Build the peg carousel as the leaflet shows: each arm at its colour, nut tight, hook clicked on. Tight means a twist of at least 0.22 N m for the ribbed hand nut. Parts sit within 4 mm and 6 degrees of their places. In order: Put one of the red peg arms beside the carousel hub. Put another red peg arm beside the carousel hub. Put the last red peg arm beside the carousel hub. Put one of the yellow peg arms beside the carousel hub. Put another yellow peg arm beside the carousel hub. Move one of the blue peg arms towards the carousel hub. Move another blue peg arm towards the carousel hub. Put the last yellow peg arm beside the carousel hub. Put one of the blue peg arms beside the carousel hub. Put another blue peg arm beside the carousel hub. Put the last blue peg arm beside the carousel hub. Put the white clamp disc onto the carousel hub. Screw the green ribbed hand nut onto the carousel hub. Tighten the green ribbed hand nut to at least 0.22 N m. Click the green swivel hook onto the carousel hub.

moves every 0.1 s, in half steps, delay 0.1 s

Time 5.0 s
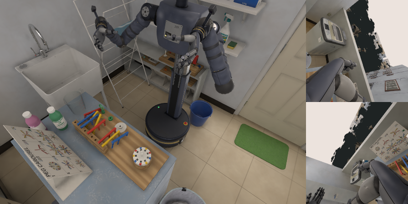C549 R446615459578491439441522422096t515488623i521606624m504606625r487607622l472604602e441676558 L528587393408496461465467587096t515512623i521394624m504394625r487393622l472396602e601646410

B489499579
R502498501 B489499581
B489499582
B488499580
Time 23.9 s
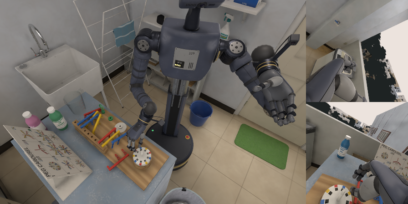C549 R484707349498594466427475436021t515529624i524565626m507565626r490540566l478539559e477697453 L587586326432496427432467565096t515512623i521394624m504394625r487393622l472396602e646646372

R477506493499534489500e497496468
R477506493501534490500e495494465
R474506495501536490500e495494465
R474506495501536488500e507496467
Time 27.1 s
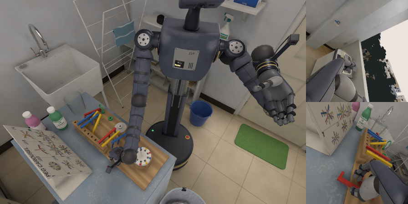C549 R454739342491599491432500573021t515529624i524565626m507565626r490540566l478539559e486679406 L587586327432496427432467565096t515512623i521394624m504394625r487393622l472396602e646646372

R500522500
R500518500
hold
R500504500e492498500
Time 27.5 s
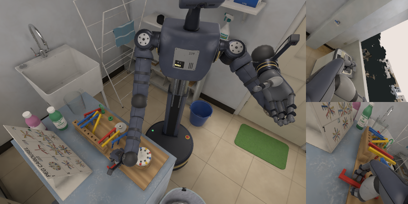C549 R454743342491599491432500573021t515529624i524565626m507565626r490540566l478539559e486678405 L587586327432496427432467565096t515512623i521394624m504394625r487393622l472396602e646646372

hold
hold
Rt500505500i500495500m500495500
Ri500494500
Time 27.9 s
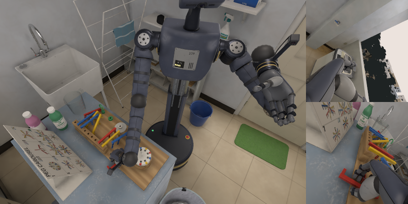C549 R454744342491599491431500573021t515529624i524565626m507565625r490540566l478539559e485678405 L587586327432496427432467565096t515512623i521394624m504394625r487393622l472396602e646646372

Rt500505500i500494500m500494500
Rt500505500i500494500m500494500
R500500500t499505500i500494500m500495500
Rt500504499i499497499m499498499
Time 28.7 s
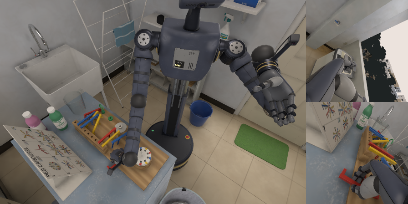C549 R454744342491599491431500573007t515536624i523557625m506557625r490540564l479539558e485678405 L587586326432496427432467565096t515512623i521394624m504394625r487393622l472396602e646646372

Rr500500497l501500498
Ri497488495r500500497l500500498
Rm500490495r500500497l500500498
R500496500
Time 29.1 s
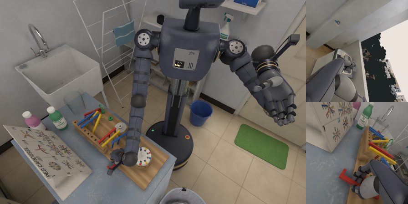C549 R454744342491599491431500573007t515535624i524557625m505557625r491540560l479540555e485678405 L587586326432496427432467565096t515512623i521394624m504394625r487393622l472396602e646646372

R504472501t502522491r500501497l500501498
R508446502
R513432506495502495500
R518432509488504490500r499501499l500501499
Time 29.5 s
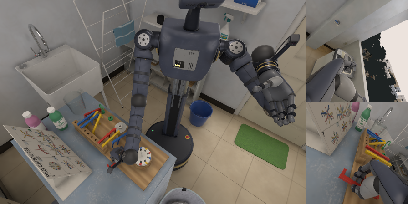C549 R455736342491599491432501573007t515535624i523557625m506557625r491541557l479541552e485679406 L587586326432496427432467565096t515512623i521394624m504394625r487393622l472396602e646646372

R519444512480508484500
R519454512474510480500
R521460512473510478500r500501499l500500499
R524462511473508478500e525520530
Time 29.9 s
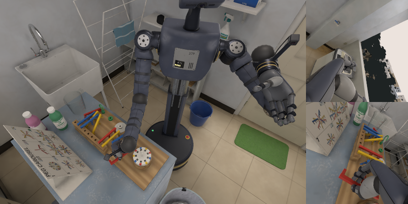C549 R460724344502597475437521575007t515536624i523557625m506557625r490542557l478542552e487685413 L587586327432496427432467565096t515512623i521394624m504394625r487393622l472396602e646646372

R524464511473508478500e536518527
R525466513473510478500e541516524
R527468514473510478500e536514527
R529470515473510478500e527514529
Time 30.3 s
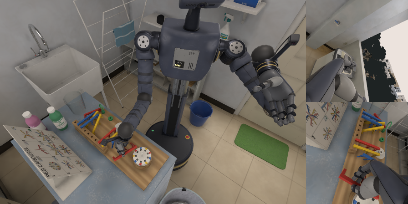C549 R466716346516588455448546572007t515536624i523557625m506557625r490542556l478541551e493689420 L587586326432496427432467565096t515512623i521394624m504394625r487393622l472396602e646646372

R531472515473510478500e518516532
R533474516473510478500e512516537
R535476514473510478500e511516541
R537480515473508478500e514516546
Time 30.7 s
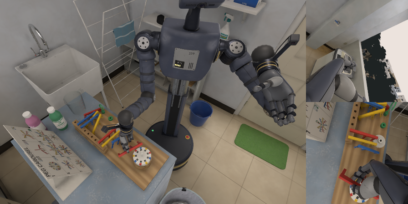C549 R474709348526571435464570562007t515536624i523557625m506557625r490542556l478541551e499693429 L587586326432496427432467565096t515512623i521394624m504394625r487393622l472396602e646646372

R539482515473508478500e515516550
R541484516473510480500e518516555
R541488516473510480500e518514559
R541492516471508477500e519512564
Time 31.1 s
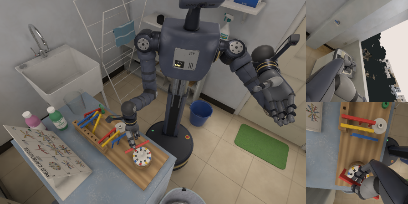C549 R482705351530555422478584550007t515536624i523557625m506557625r490542556l478541551e501695437 L587587326432496427432467565096t515512623i521394624m504394625r487393622l472396602e646646372

R543494517471508477500e519510570
R545496517471508477500e520508574
R545498517473508478500e519504578
R545502517473510478500e516498582
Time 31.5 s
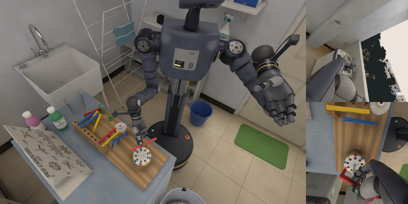C549 R493703354532529410498595530007t515536624i523557625m506557625r490542556l478541551e507698456 L587586326432496427432467565096t515512623i521394624m504394625r487393622l472396602e646646372

R546506515471510477500e515494585
R546512515471508477500e511492586
R542522514471508477500e503488584
R538532513473508480500e494486579
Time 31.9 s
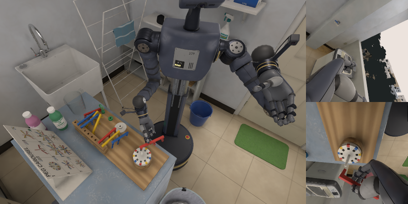C549 R501704356528508404514598512007t515536624i523557625m506557625r490542556l478541551e509697469 L587586327432496427432467565096t515512623i521394624m504394625r487393622l472396602e646646372

R534548514478508483500e472488569
R528562512483506487500e452492553
R516566509e445496532
R505560504e459500511
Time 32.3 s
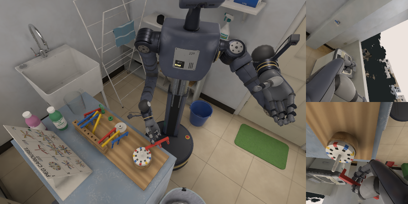C549 R508714359523490403526597496007t515536624i523557625m506557625r490542556l478541551e504694484 L587586327432496427432467565096t515512623i521394624m504394625r487393622l472396602e646646372

R500538500500500500500
hold
Rt501521492r500501500
hold
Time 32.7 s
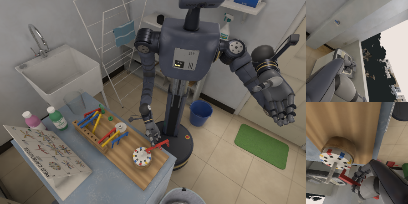C549 R508720359522489403526596496007t515535624i523557625m506557625r490542556l478541551e499694485 L587586326432496427432467565096t515512623i521394624m504394625r487393622l472396602e646646372

R499500502
R499508502504496499500
R500514500508494500500
R498512499
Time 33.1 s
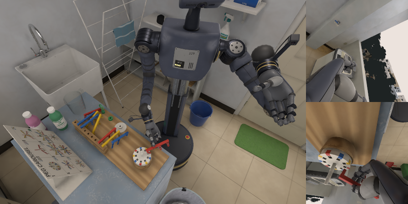C549 R508721359524492403526597498007t514535624i523557625m506557625r490543556l478541551e499694485 L587586327432496427432467565096t515512623i521394624m504394625r487393622l472396602e646646372

R499508502
R499504504502500501500
R499500504
R498498501508498502500
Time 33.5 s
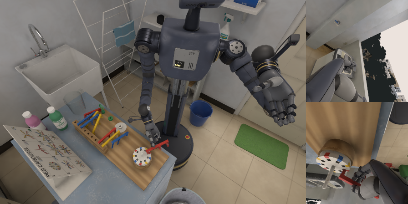C549 R508723359525494403525597501007t514535624i523557625m506557625r490543556l478541551e498695485 L587586326432496427432467565096t515512623i521394624m504394625r487393622l472396602e646646372

R497498497514496508500
R499498496515496519500
R505504495515496529500e509504484
R509510498505498533500e498502493
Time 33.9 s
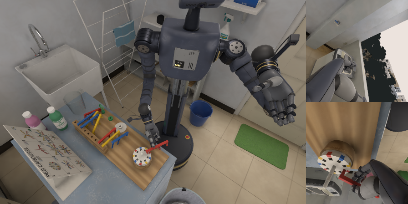C549 R508723359528505404516598510007t514535624i523557625m506557625r490543556l478541551e500695482 L587586326432496427432467565096t515512623i521394624m504394625r487393622l472396602e646646372

R508514500497500532500e505500505
R506512502496500520500
R504508501
hold
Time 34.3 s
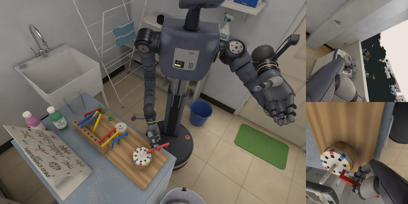C549 R509726359527510404497599510007t514535624i523557625m506557625r490543556l478541551e500696482 L587586327432496427432467565096t515512623i521394624m504394625r487393622l472396602e646646372

hold
hold
R500500500
R500502500
R500506500
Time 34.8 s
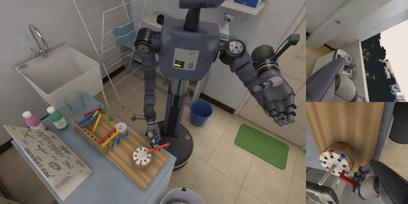C549 R509726359527510404498599510007t514535624i523557625m506557625r490543556l478541551e501695482 L587586326432496427432467565096t515512623i521394624m504394625r487393622l472396602e646646372

R500512500
R499516502
R499516502
R499510502t503522491i499490496m500489494
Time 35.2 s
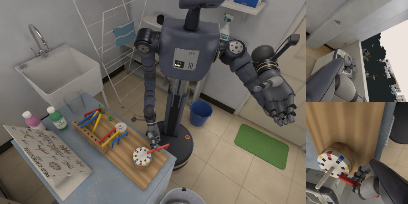C549 R509729359527510404498599510007t514535624i523556625m506557625r490543556l478541551e500696482 L587586326432496427432467565096t515512623i521394624m504394625r487393622l472396602e646646372

hold
hold
R500502500t502516494i498492497m499491496
Rt500505499i499497499m499497499
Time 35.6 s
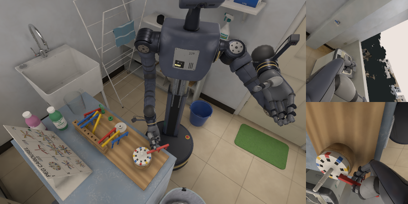C549 R509730359527510404498599510007t515536624i524557625m507558625r490543556l478541551e500695482 L587586327432496427432466565096t515512623i521394624m504394625r487393622l472396602e646646372

R500502500t500499500i500501500m500501500
R500502500500502500500t500498500i500502500m500502500
Rt500498500i500504500m500503500
Rt500498500i500504500m500504500
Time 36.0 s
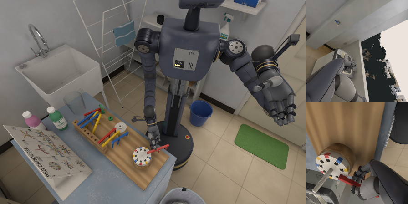C549 R509730359526510404498599510012t514532624i524559625m507560625r490543556l478541551e501695482 L587586327432496427432467565096t515512623i521394624m504394625r487393622l472396602e646646372

R499500504m500503500
R495500509500498500500
R493498517
R491494524500498500500
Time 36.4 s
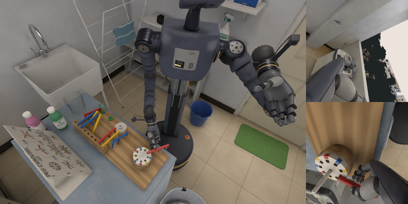C549 R509730360527510404497599510016t514531624i524562625m507562625r490543556l478541551e500695483 L587587326432496427432466565096t515512623i521394624m504394625r487393622l472396602e646646372

R490480535499498502500i500501500r500498504l500499503
R488466542502498507500m499500500r500499503
R490460535508494517500t501500500r500498507l501498506e497490524
R494458521513492527500l501499503e501498502
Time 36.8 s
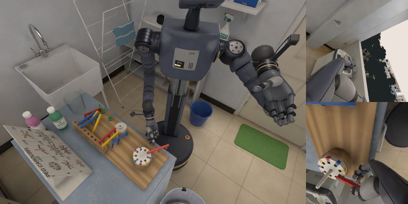C549 R507725368528513405494599512017t514531624i524562625m507563625r490542559l478540554e499693489 L587586327432496427432467565096t515512623i521394624m504394625r487393622l472396602e646646372

R494458513515492534500i499500500r500500504l500500503e508504488
R491458508517492534500r500500502l500500502
R484460506515490534500r500500502
R476464505515490534500l500500502
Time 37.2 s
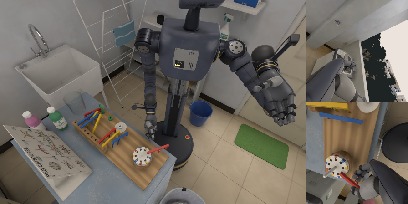C549 R504716371529533410467592522017t515531624i523563625m506563625r490541565l478539558e499694487 L587587326432496427432466565096t515512623i521394624m504394625r487393622l472396602e646646372

R468472503517492534500
R465478500517492534500l501500501e474512459
R461486497515490534500
R459490497515490534500
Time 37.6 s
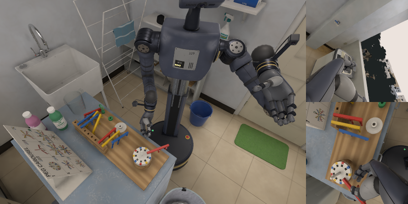C549 R498712372525548416446579529017t515531624i523562625m506563625r490541565l479539559e496696481 L587586327432496427432467565096t515512623i521394624m504394625r487393622l472396602e646646372

R461494497518492532500
R461494499517492534500
R459494499515490534500e461504468
R459496497515490534500e459502469
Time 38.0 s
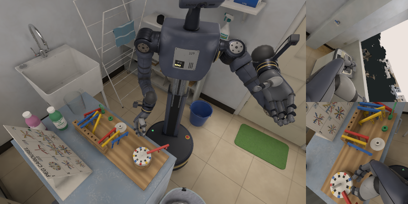C549 R489711372517563424426559533017t515531624i523562625m506563625r490541566l479539559e490697473 L587586326432496427432466565096t515512623i521394624m504394625r487393622l472396602e646646372

R459496497515492534500e463500469
R461494497516492532500
R461496497518492532500
R463496498517490534500
